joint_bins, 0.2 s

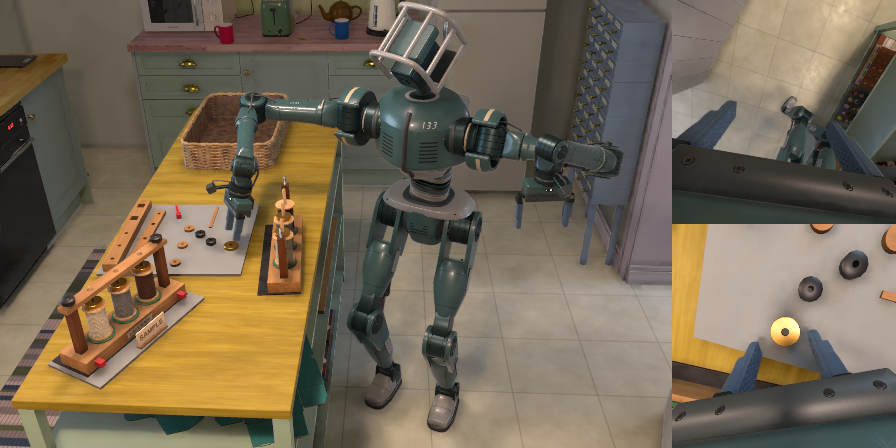R joints 103 71 -114 104 -103 73 71, 471 -414 64, 21 -15 -97, -59 -81 0, 57. L joints 114 97 -87 120 -79 115 -126, 289 441 219, 0 1 -100, 48 -87 -1, 110. Torso joints 410. Base. Camera 1911 735 1179, -75 -41 -52, -47 88 -3

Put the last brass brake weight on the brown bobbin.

116 123 125 120 123 115 129 132 128 128 128 128 128 128 128 255 128 128 128 128
